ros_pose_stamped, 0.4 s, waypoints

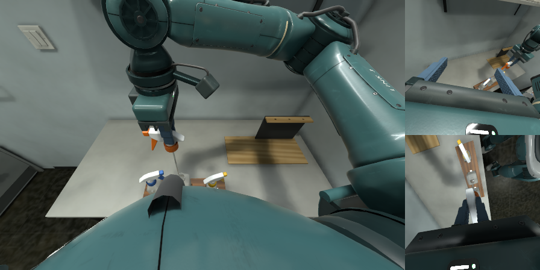R 315 19 422, 0 1 -100, -98 20 0, 17. L 343 399 619, 65 -63 -42, -70 -71 -2, 110. Base. Head -11 50. Camera 105 -15 656, 64 -13 -76, -19 -98 0
right_pose: {position: {x: 0.3154, y: 0.0193, z: 0.4220}, orientation: {x: -0.631, y: 0.776, z: 0.004, w: 0.003}}
right_gripper: {position: 0.0167}
left_pose: {position: {x: 0.3427, y: 0.3991, z: 0.6194}, orientation: {x: 0.779, y: -0.324, z: 0.499, w: 0.198}}
left_gripper: {position: 0.1100}
base: {forward: 0.0000, left: 0.0000, turn_left: 0.000}
head: {pan: -0.195, tilt: 0.865}

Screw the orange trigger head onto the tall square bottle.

right_pose: {position: {x: 0.3168, y: 0.0175, z: 0.2894}, orientation: {x: -0.700, y: 0.714, z: 0.000, w: 0.002}}
right_gripper: {position: 0.0000}
left_pose: {position: {x: 0.3426, y: 0.3991, z: 0.6196}, orientation: {x: 0.779, y: -0.324, z: 0.499, w: 0.198}}
base: {forward: -0.0001, left: 0.0001, turn_left: 0.000}
